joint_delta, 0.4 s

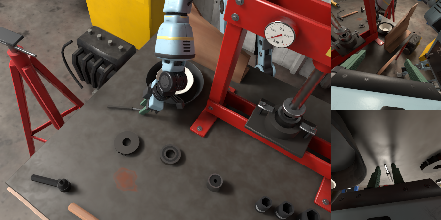R joints -38 135 4 73 -75 51 -59, 470 -657 16, -14 -50 -86, 96 -27 0, 30. L joints 94 29 -40 110 -75 80 -28, 436 21 326, -9 -82 -57, -98 19 -11, 110. Torso joints 422. Camera 1072 -698 947, -52 11 -84, 18 98 1

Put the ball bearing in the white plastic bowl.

R543501491522501519496540 L500501500501500500500500
